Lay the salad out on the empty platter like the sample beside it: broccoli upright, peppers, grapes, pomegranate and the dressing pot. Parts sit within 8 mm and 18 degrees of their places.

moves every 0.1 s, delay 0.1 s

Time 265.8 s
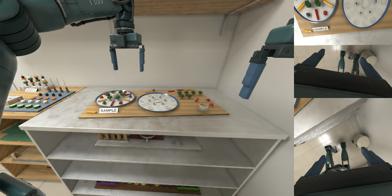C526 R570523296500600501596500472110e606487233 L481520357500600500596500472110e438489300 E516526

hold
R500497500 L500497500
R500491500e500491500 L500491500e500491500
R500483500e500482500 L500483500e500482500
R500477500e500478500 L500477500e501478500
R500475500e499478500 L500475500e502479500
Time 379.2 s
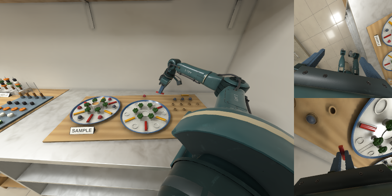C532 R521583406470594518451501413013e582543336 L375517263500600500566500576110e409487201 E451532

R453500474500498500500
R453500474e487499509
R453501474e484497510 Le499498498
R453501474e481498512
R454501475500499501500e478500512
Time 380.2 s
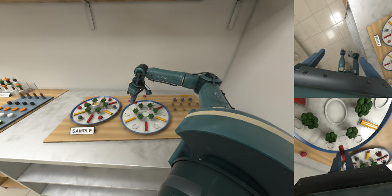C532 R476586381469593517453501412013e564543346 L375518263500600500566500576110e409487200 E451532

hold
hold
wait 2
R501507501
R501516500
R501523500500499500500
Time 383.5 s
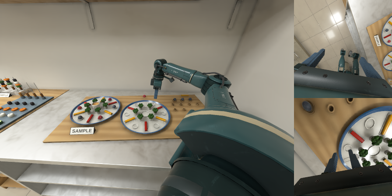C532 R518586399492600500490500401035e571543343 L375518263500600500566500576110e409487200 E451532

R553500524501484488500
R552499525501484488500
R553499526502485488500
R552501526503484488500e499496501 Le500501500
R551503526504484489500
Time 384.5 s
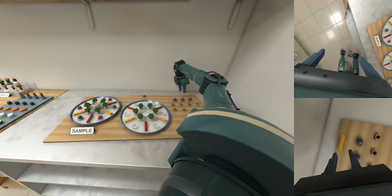C532 R573591426530595514544499410035e569543344 L375518263500600500566500576110e409487200 E451532

R512507507
R504503503
hold
R499500501
hold
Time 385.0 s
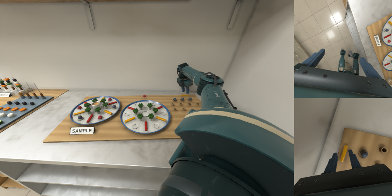C532 R580595429532594516547499412035e566544345 L375518263500600500566500576110e409487200 E451532

hold
hold
R499507499501501501500
R498514499
R499515499
R499511500
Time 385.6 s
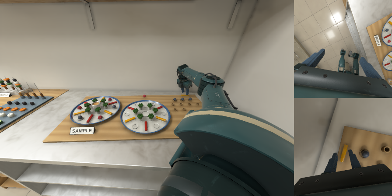C532 R579598429531594517546500411035e567545345 L375518263500600500566500576110e409487200 E451532

R500506499
hold
hold
hold
R500500500500501500497
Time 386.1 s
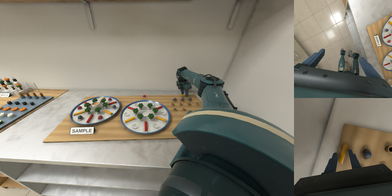C532 R579601429531594517546500411035e568545345 L375518263500600500566500576110e409487200 E451532

hold
R500500500500500500497
hold
R500500500500500500497
hold
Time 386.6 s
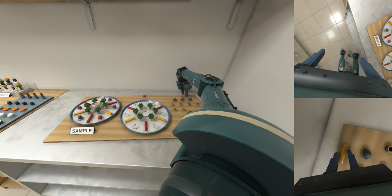C532 R579601429531594517546501411026e567545345 L375518263500600500566500576110e409487200 E451532

R500500500500500500497
hold
R500500500500500500497
hold
R500500501500500500497
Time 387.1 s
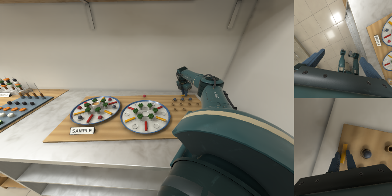C532 R579601429531594517546501411020e567545345 L375518263500600500566500576110e409487200 E451532

hold
R500501500500500500497
hold
R500500500500500500497
hold
hold
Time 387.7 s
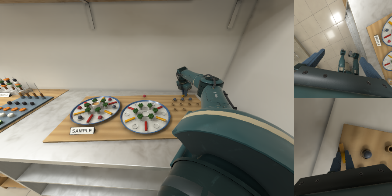C532 R579601429531594516546500411013e567545345 L375518263500600500566500576110e409487200 E451532

hold
R499496500
R499488500
R498478499500497500500
R494468498500492500500
R487466495499487500500
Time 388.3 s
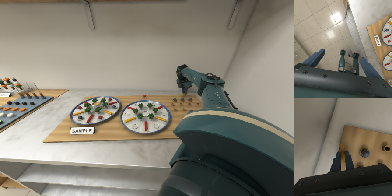C532 R578596429531594517548501412013e568544344 L375518263500600500566500576110e409487200 E451532

R479473492499484500500
R471484489500483500500
R462493485500482500500
R456498482499482500500
R453501481499482500500
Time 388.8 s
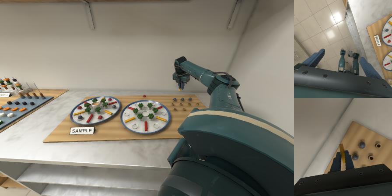C532 R565583423525593526571500430013e577542340 L375517263500600500566500576110e408487200 E451532

R452502480499482500500
R452501480499482501500
R451500480499482501500
R451501480500482501500
R451501480500482500500
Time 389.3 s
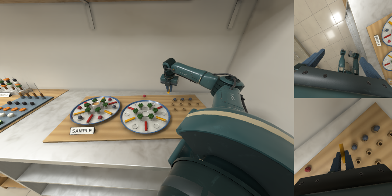C532 R539583412515594532591500458013e579543338 L375518263500600500566500576110e409487200 E451532

R452500479499482500500
R452501479499483500500
R452502479500484501500e486496508 Le500501500
R454503480500485501500
R458503482500488500500
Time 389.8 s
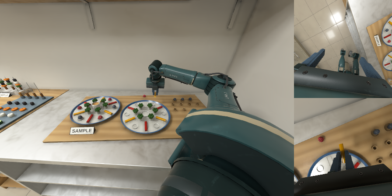C532 R512584401504594535600500490013e573542342 L375517263500600500566500576110e409487200 E451532

R467506486499492500500
R478505491499496501500
R489503495
R496501498
R499501500500500500500
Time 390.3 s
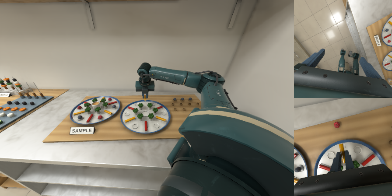C532 R497585394499594535600500503013e566541345 L375517263500600500566500576110e409487200 E451532

R500500500
R501500500
hold
hold
hold
